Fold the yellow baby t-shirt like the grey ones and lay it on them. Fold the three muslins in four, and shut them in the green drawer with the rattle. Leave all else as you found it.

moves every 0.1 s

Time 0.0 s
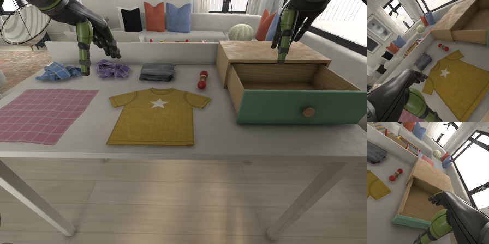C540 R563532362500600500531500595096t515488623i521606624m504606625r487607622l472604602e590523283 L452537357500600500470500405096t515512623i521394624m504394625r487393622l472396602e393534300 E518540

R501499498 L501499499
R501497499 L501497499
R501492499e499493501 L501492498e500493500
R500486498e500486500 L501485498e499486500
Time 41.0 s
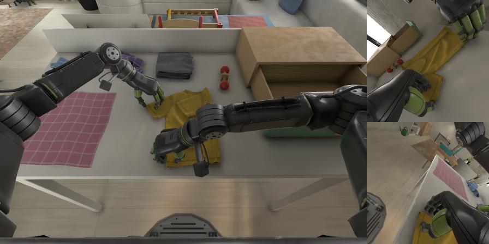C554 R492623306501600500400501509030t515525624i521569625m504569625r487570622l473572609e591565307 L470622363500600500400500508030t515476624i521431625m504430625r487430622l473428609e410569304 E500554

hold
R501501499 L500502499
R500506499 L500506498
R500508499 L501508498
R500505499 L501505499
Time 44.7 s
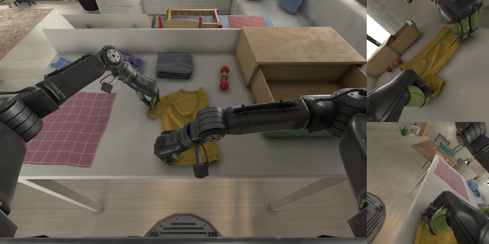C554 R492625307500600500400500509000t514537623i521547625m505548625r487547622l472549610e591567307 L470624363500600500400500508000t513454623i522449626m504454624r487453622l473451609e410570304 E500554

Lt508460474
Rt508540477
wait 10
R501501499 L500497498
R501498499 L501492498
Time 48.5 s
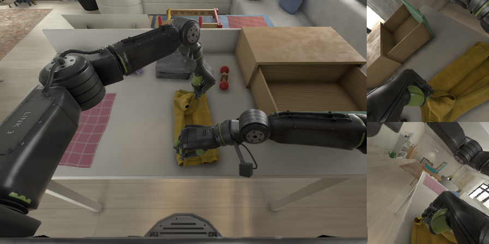C554 R502617307465594500407465509000t513538623i521546624m504548626r487547622l472549610e613567289 L514608363471596500404471497000t513452623i523449626m503454624r487453622l473451609e449555316 E500554

R507504500500500504500 L515515499501499503500e525504499
R506504500500500504500 L513515499501500502500
R504504499500500503500 L509513499501500502500
R502504499500500502500 L506511499
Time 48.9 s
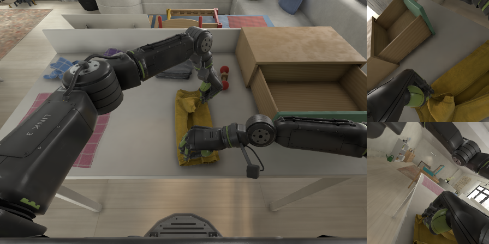C554 R505619307459591499409459509000t513538623i521546624m504548626r487547622l472549610e616569285 L520614363466594500406466497000t513452623i523449626m503454624r487453622l473451609e458557315 E500554

R500501499
hold
R499499499
L499499498500500500500
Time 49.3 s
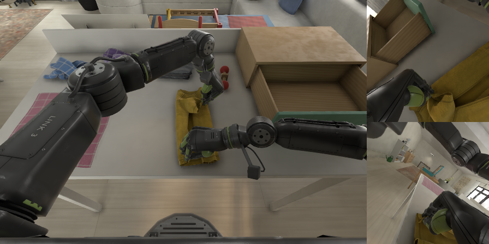C554 R506620307458591499410458509000t513538623i521546624m504548626r487547622l472549610e617569285 L522617363466594500406466496000t513452623i523449626m503454624r487453622l473451609e460558315 E500554

hold
hold
hold
R498499498 L498499499
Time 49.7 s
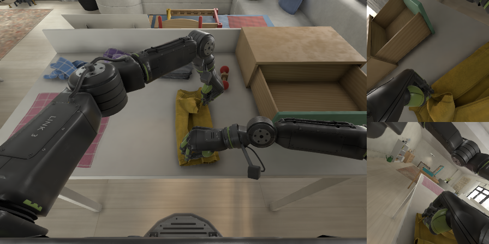C554 R506620307458591499410458509000t513538623i521546624m504548626r487547622l472549610e617569284 L522617363465594500406465496000t513452623i523449626m503454624r487453622l473451609e460558315 E500554

R497499498 L497499499
hold
hold
hold
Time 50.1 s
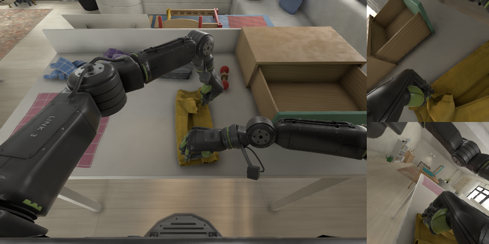C554 R506620307458591499410458509000t513538623i521546624m504548626r487547622l472549610e616569285 L521617363465594500406465496000t513452623i523449626m503454624r487453622l473451609e459558315 E500554

R501500499 L503501500
R502501499 L507503501
R503502499 L509503501
R503502499 L508503501
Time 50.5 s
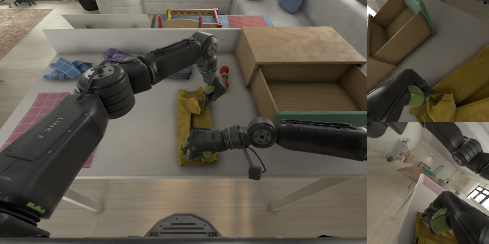C554 R507621307458591499410458509000t513538623i521546624m504548626r487547622l472549610e617570284 L524618364465594500406465496000t513452623i523449626m503454624r487453622l473451609e464558314 E500554

L504502501
hold
hold
hold
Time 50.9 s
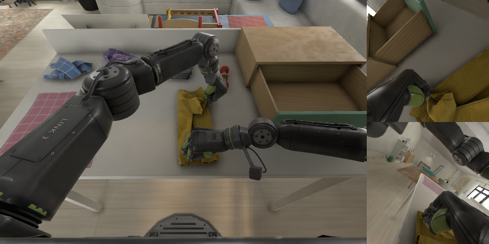C554 R507621307458591499410458509000t513538623i521546624m504548626r487547622l472549610e617570283 L525619364465594500406465496000t513452623i523449626m503454624r487453622l473451609e466559313 E500554

hold
R500499499t507539478i497478487 L500498498t508463475i495527485
R502499499t505529486i498488493m501494495r500505500l499505500 L502498498t506475486i496518491m501503497r500494500l498495501
R503499498t503505498i500507500m500510500r500511500l498513501 L503498498t503502498i498499498m500489501r499484501l498485501
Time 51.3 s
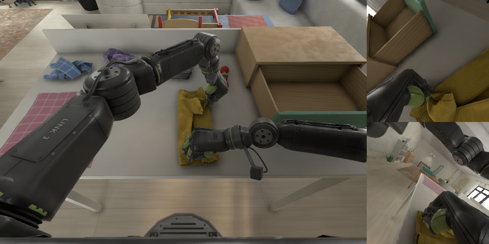C554 R508621307458591500410458509000t514539623i522547624m504550626r487550622l472552610e618570283 L526619364465594500406465496000t514451622i524448626m503452624r487450622l472448610e467559313 E500554

R504498498t502488502i500519502m500515500r499520500l499520501 L504498499t501522502i499484500m500482502r499481500l499479501
R505498499t501483502i500522501m500518500r500514500l501517500 L504498499t502528503i498483499m500481502r501487500l501485499
R505499499t501483502i499518500m500513499r501510500l502509499 L504498499t503529504i497483499m500488501r501491499
R504499499t500493501i499507500m500506500r501505500l502504499 L505498498t501510501i499493500m501494500l501496499
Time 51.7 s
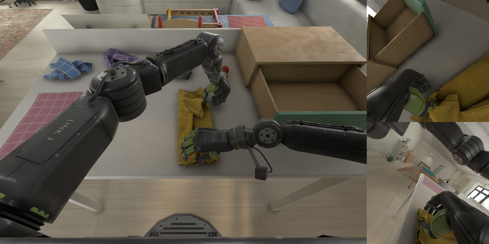C554 R510621307458591499410458509029t515525624i522569625m504568625r487566622l472570610e619570281 L528619364465594500406465496028t515476624i521431625m503433626r488433622l472431609e470558312 E500554

R504499499t500499500i499501500 L504498498t500501500i500499501
R503499499 L503498499t500497500
R502499499i500499500 L502498499i500502500
hold
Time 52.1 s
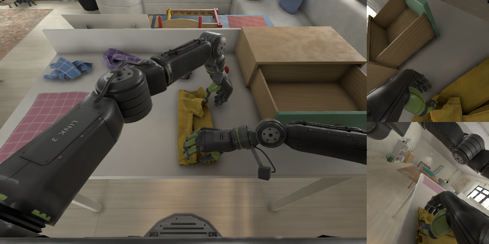C554 R512621307458591499410458509031t515524624i521570625m504570626r488570622l473572610e620570279 L530618364465594500406465496031t515476625i521430626m504431626r488430621l472428609e473558311 E500554

hold
hold
R500489498500501498500e501488504 L498489498500500497500
R501479498500502495500 L498478498500500494500
R502470499500503492500 L496469499500500491500
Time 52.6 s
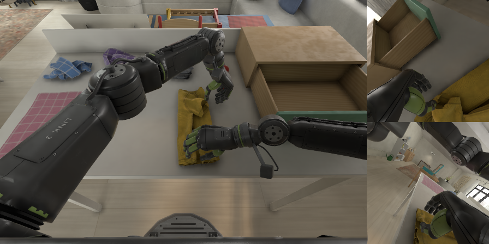C554 R512616307461592500408461510031t515524624i521570626m504570626r488570622l473572610e621565280 L530614364469595500405469496030t515476625i521431626m504431626r488430621l472428609e469557313 E500554

R503466499499504491500 L496466499500499489500
R505468499498508492500 L495471499500495491500e475489506
R507474500497512494500 L494480498501490495500e478491505
R509477502497514495500 L492485498501487497500
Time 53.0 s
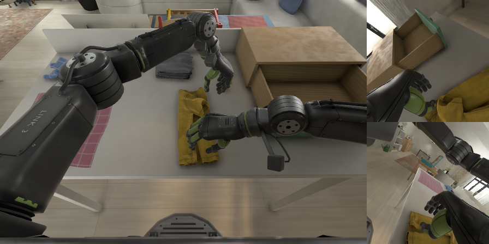C554 R515605307471596501406471519031t515524624i521570626m504570626r488570622l473572610e623555281 L529603364481598500402481491030t515476625i521431626m504431626r488430621l472428609e457553316 E500554

R510478504498514495500 L488486498501487497500
R510479506498514496500 L483486498501487496500
R511480507497514496500 L479487498502487496500
R513481509497514495500 L475488498502487497500
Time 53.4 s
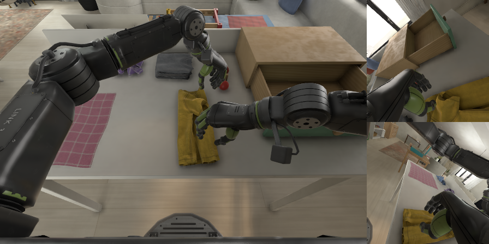C554 R520596310478597503411478539031t515524624i521570626m504570626r488570622l473572610e625550278 L524598364486599498405486472030t515476625i521431626m504431626r488430621l472428609e444551317 E500554

R514482511498514495500 L472489498501487497500
R515484513498514495500 L469490497501487497500
R516485514498514495500 L466491497501487497500e463495493
R518486516498514495500 L462492497501487497500e461496490
